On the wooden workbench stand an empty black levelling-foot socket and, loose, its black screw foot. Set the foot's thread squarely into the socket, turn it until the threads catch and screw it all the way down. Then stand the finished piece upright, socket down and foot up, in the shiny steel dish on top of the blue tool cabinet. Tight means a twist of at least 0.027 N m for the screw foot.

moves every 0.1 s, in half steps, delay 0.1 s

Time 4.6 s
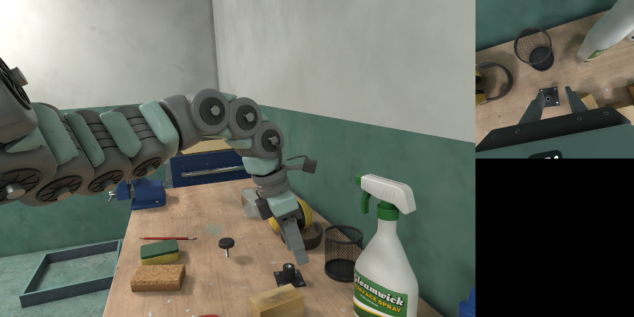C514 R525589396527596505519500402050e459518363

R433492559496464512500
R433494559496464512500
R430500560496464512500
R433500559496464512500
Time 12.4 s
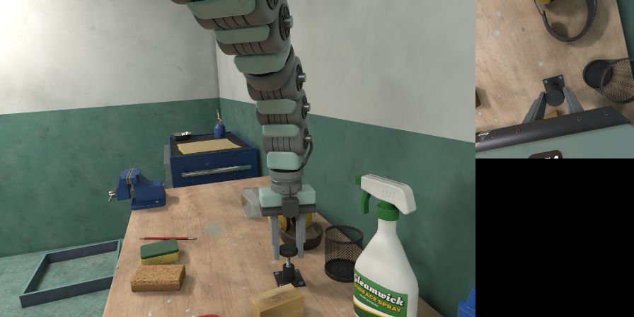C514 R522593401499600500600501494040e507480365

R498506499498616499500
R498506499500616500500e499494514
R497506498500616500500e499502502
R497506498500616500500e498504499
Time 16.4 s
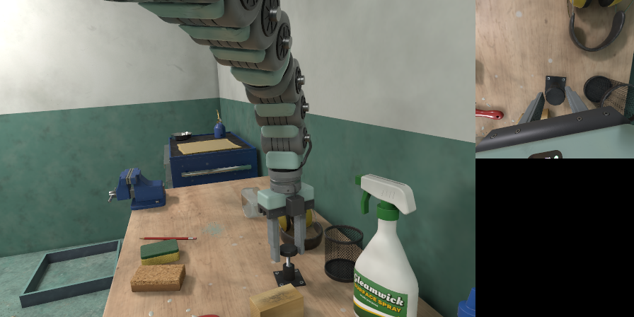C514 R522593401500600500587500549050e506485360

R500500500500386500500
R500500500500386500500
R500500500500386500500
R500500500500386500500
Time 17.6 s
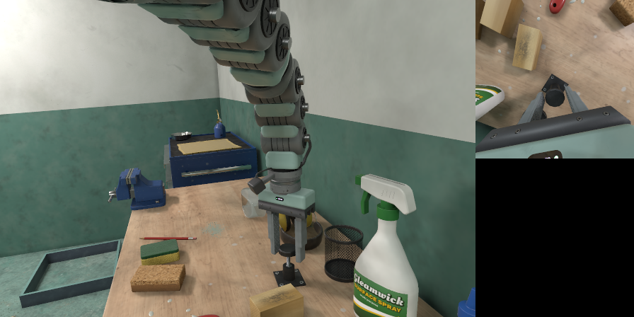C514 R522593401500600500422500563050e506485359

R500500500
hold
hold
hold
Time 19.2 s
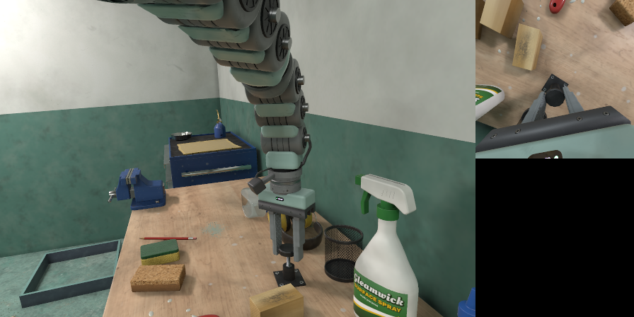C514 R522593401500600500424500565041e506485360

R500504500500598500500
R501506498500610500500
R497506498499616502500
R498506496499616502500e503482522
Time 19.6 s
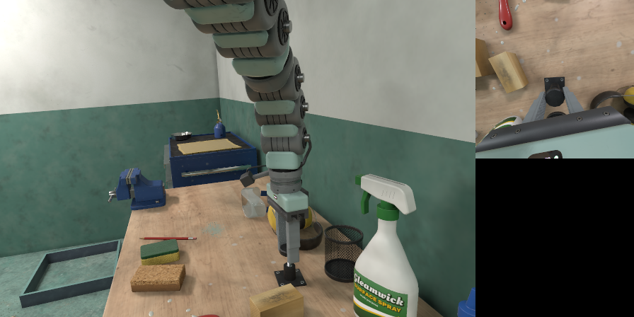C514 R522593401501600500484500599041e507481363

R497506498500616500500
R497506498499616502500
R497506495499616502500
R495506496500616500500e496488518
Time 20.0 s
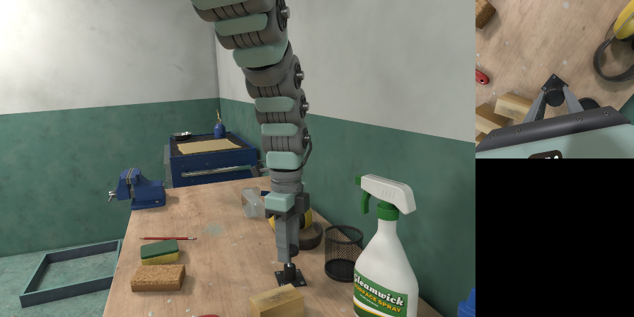C514 R523593401500600500563500578041e507477368

R495506496500616500500e498502503
R497506498499616502500e502504497
R498506499499618502500e503502502
R497506500500618500500e500506500
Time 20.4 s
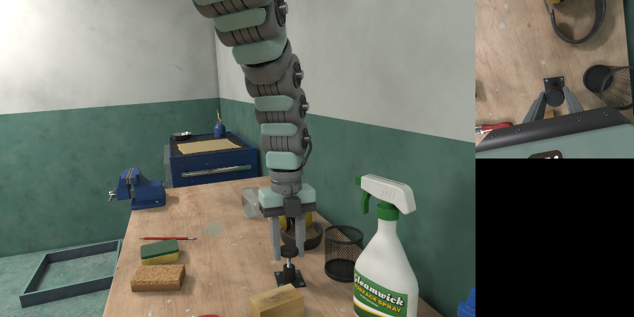C514 R523593401500600500600500505041e507476370

R497506500500616500500e501508496
R497506500500616500500e501506496
R497506500500616500500e500506500
R496506502500616500500e500504497
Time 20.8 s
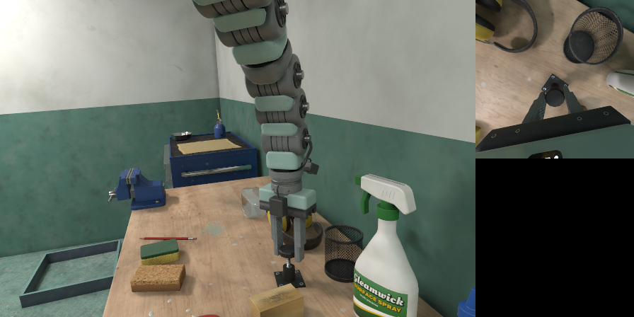C514 R523593400500600500570500429041e507476370

R494506501500616500500e498502499
R497506500500616500500e500504500
R497506500500616500500e500506500
R497506500500616500500e500504503
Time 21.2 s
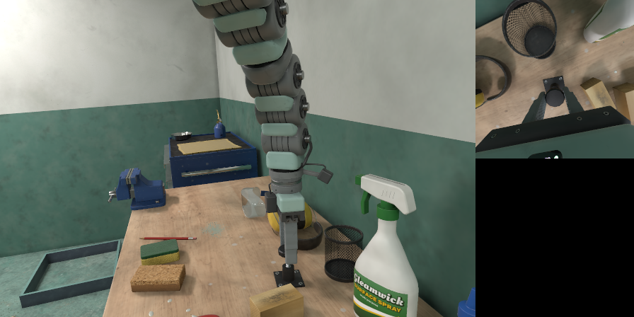C514 R523593400500600500495500400041e507476370

R497506500500616500500e500502500
R497506500500618500500e500506500
R498506503500618500500e500504497
R498506503500616500500e499500504
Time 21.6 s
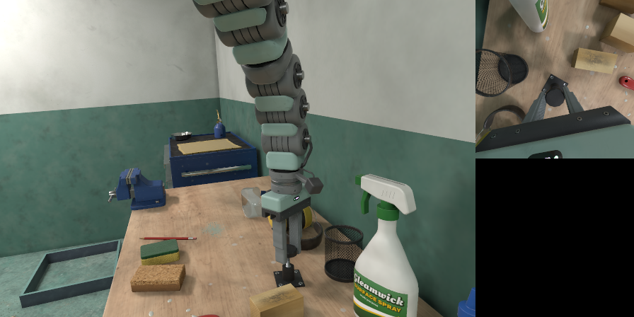C514 R522593400500600500422500437041e507476370

R499506502500616500500e499500507
R499506502500608500510e500500510
R499506502500570500500
hold
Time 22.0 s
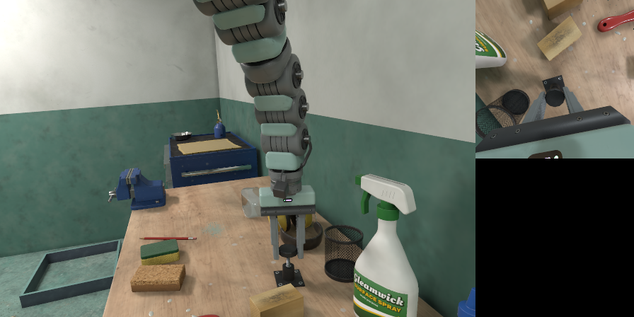C514 R522593401500600500401500510041e507475371

hold
R498506499500500500500
hold
R502498501500492500500
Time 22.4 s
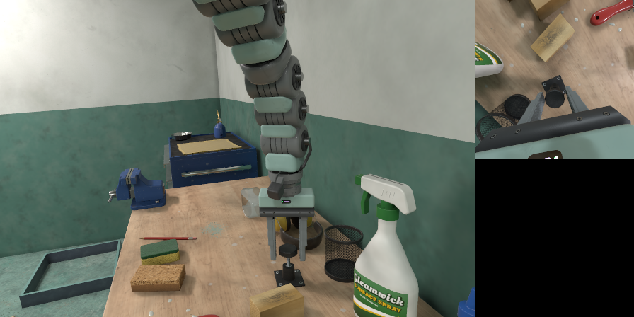C514 R522594400500600500401500516051e507475372

R502498501500454500500
R500498500500412500500
R502498501501392498500
R500498500500388500500
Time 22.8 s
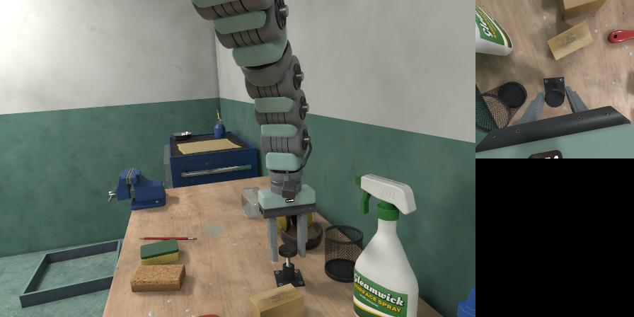C514 R522594401500600500403500474051e507476370

R498498499500386500500
R502496504502386501500
R500498500499386502500
R500500500500386500500
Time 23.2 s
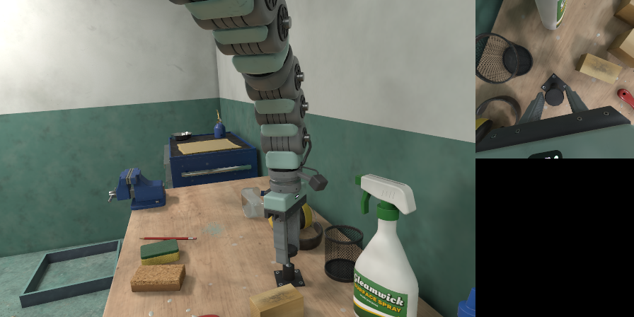C514 R522593401500600500453500412051e507480364

R500502500502386501500
R501502498500388500500
R500500500500388500500
R499500502500386500500
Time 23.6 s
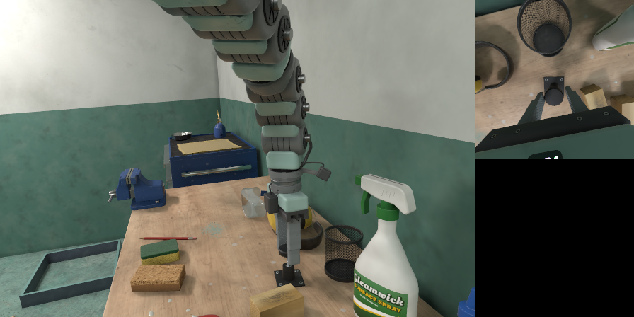C514 R522593401500600500533500405051e507483361

R500500500500386500500
R499500502500386500500
R500500500500386500500
R500502500500386500500
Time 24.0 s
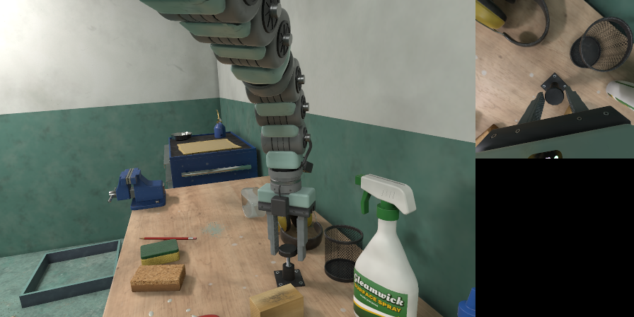C514 R522593401500600500591500460051e506485360

R500502500500386500500
R500500500500386500500
R501498498498386499500
R501500498498386499500
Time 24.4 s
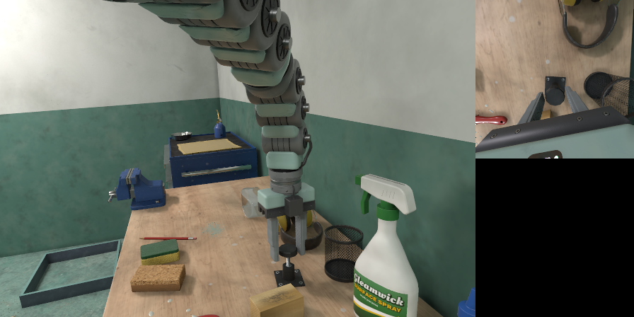C514 R522593401500600500592500540051e506485360

R500500500500386500500
R500500500500386500500
R500500500500386500500
R500500500500386500500
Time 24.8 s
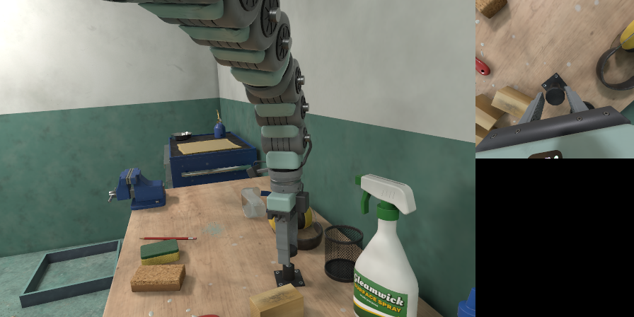C514 R522593401500600500533500594051e506485360

R501500498500388500500
R500500500500388500500
R500500500500386500500
R500500500500392500500
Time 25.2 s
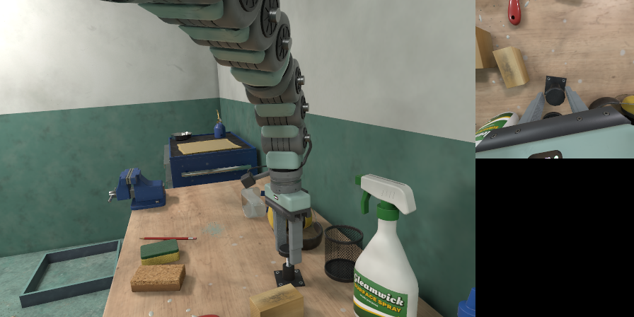C514 R522593401500600500454500589051e506485360

R500500500500432500500
R500500500500474500500
hold
R500500500500500500482
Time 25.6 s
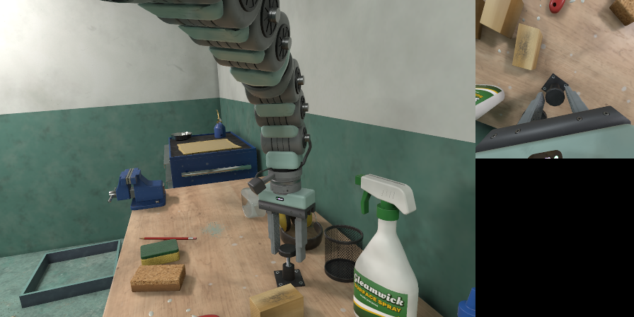C514 R522593401500600500422500563051e506485360

hold
hold
hold
hold
hold
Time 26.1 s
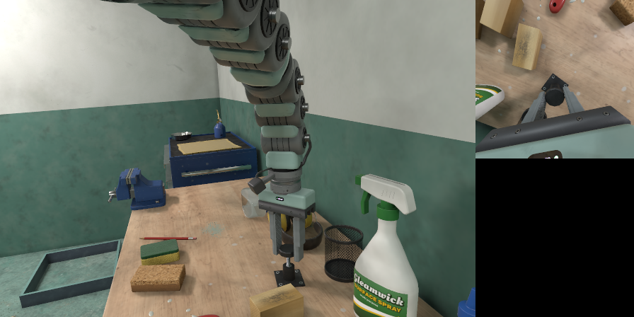C514 R522593401500600500422500563041e506485360

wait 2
R500502500500536500500
R500504500500572500500
R500504500500596500500
R501506498500608500500
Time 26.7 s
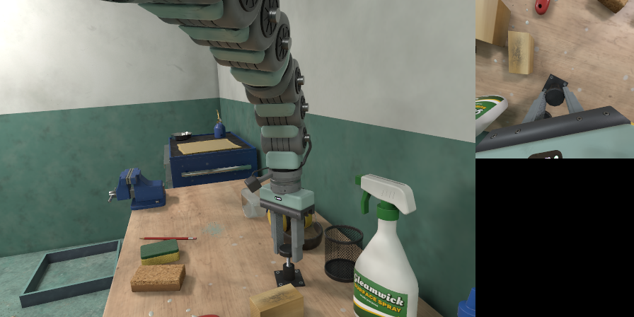C514 R522593401500600500440500580041e506485360

R501506498500616500500
R501506498500618500500e500508497
R500506497500618500500
R500506497500616500500
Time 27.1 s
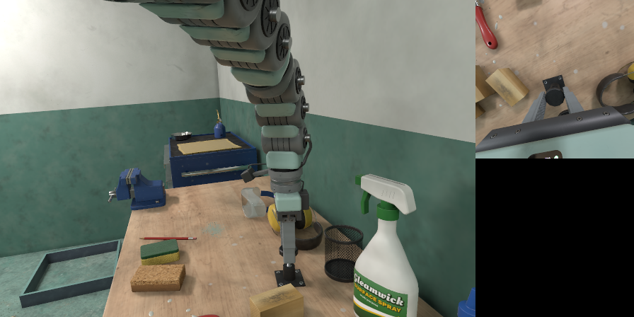C514 R522593401500600500516500599041e506486360

R500506497500616500500
R500506497500618500500
R500506497500618500500
R498506496500616500500e501508496
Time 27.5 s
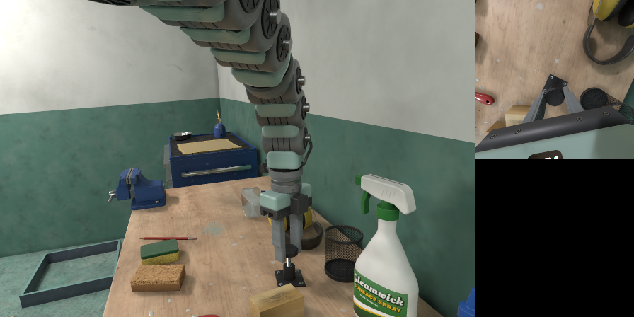C514 R523593401500600500589500545041e506486360

R498506496500616500500
R498506496500618500500
R497506498500618500500
R497506498500618500500
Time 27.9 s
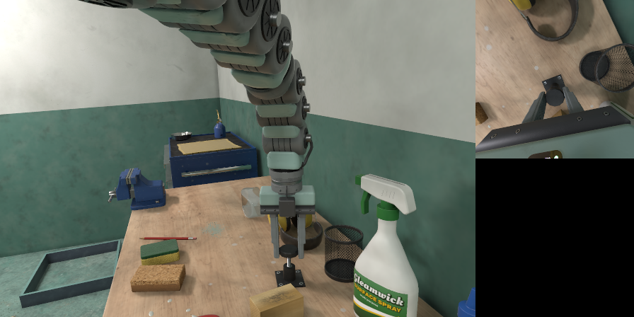C514 R523593401500600500597500474041e506486359

R496506499500616500500
R496506499499616502500e498512499
R496506499499618502500
R497506500500618500500
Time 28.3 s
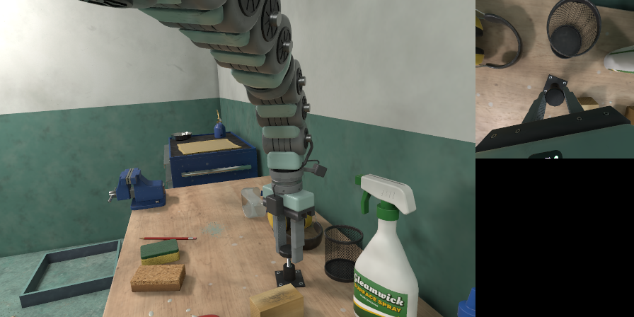C514 R523593401500600500536500407041e506487359

R497506500500616500500
R497506500500616500500
R497506500500618500500
R497506500500618500500e492522494
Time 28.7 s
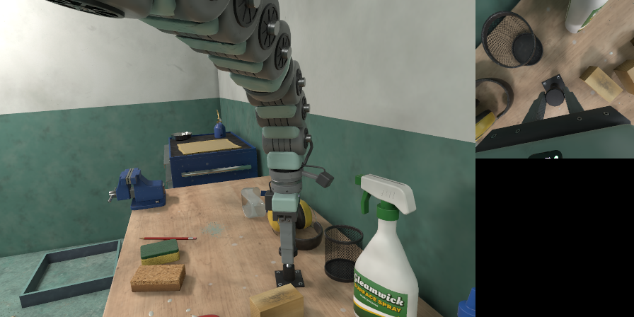C514 R523593401500600500465500407041e506488358

R497506500500618500500
R498506499500616500500
R500506500500616500500
R500506500500610500510
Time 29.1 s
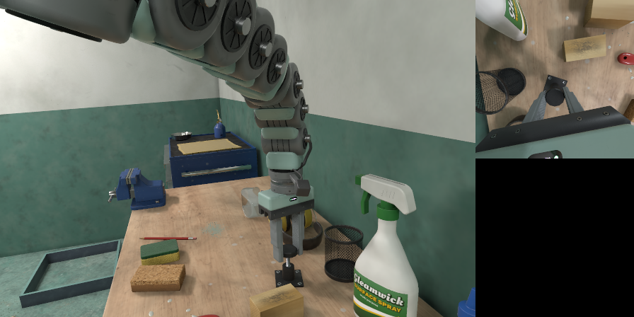C514 R522593401500600500407500464041e504492356

R497506500500572500500
R500506500500528500500
hold
R499502502
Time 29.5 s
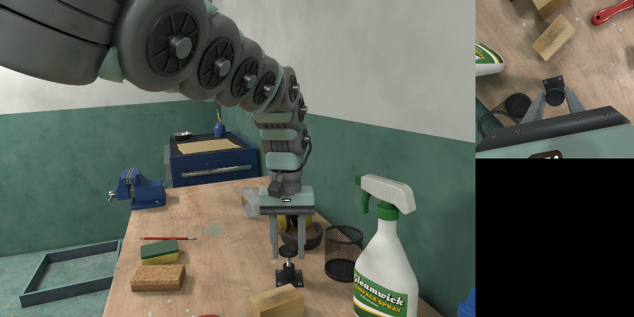C514 R523594401500600500401500515051e501497356

hold
R500500500500494500500
R500498500500456500500
R499496502500412500500
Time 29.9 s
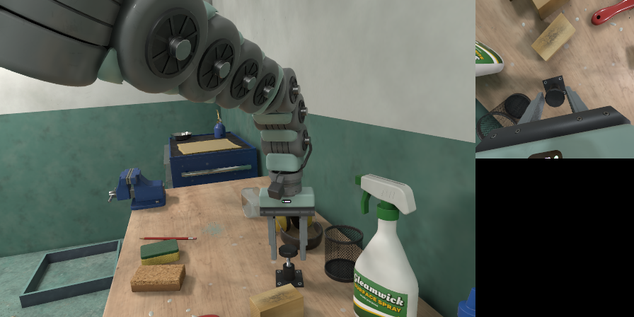C514 R522594401500600500401500514051e501496356

R502496501500390500500
R503496500500388500500
R500498500500386500500
R500498500500386500500
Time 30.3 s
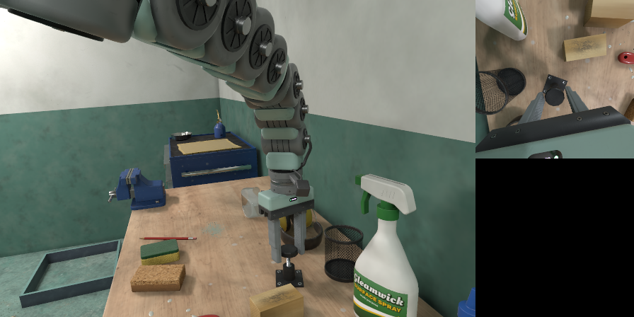C514 R522594401500600500416500446051e504490357

R500500500499386502500
R501500498499386502500
R500500500502386501500
R499500502502386501500
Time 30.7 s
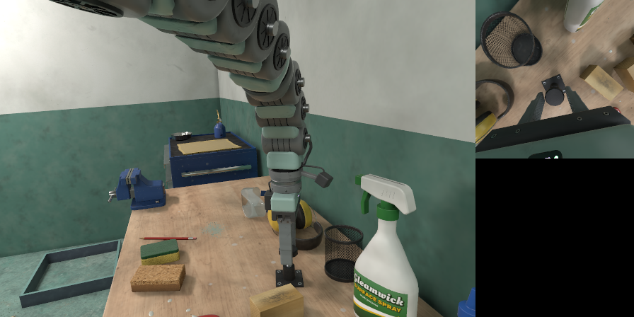C514 R523593401500600500482500402051e506487359

R499500502500386500500
R500500500500386500500
R500500497500386500500
R500500500500388500500
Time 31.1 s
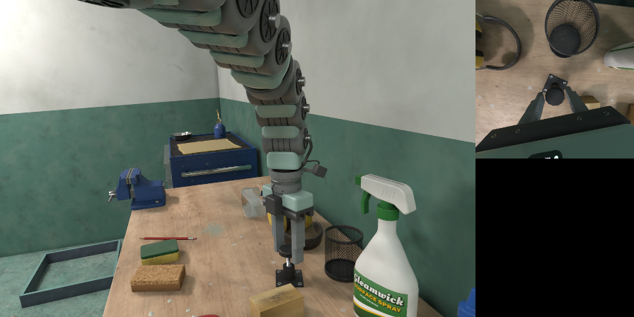C514 R522594401500600500560500420051e506486360

R500500500500388500500
R500500500500386500500
R501500498500386500500
R500498500500386500500
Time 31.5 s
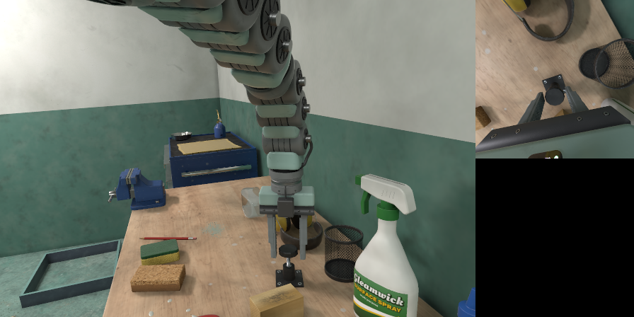C514 R522594401500600500599500489051e506486360

R500500500500386500500
R500500500500386500500
R500500500500386500500
R500500500501386498500
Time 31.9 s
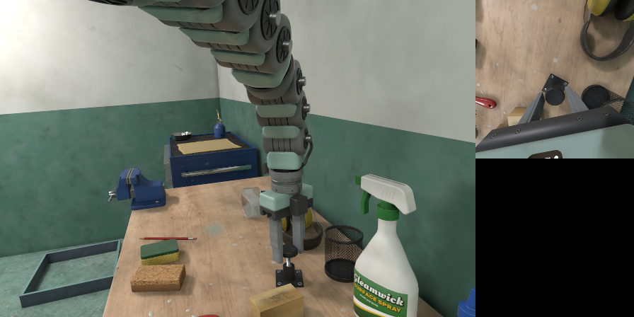C514 R522594401499600500575501566051e506486360

R500500500501386498500
R501500498500386500500
R500500500500386500500
R500500500500386500500
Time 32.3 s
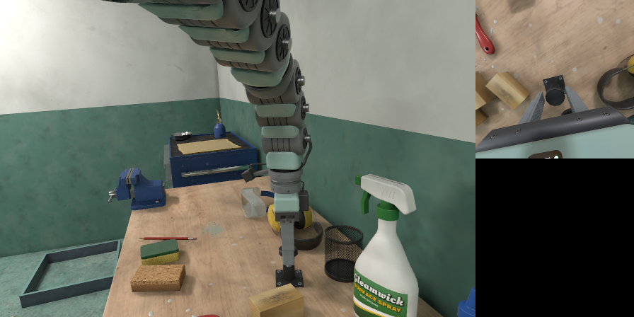C514 R522593401500600500503500600051e506486360

R500500500500386500500
R502500501500394500500
R500500500500432500500
hold
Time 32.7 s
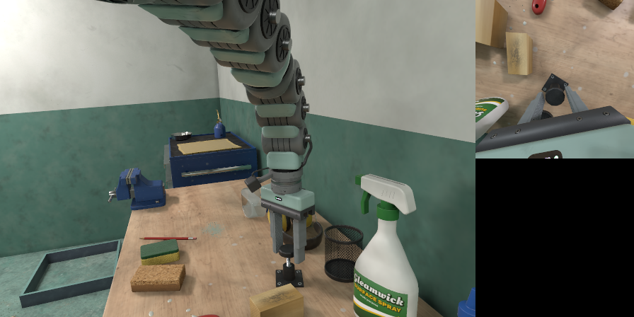C514 R523593401500600500430500571051e506486360

R500500500500496500500
R500500500500500500482
hold
hold
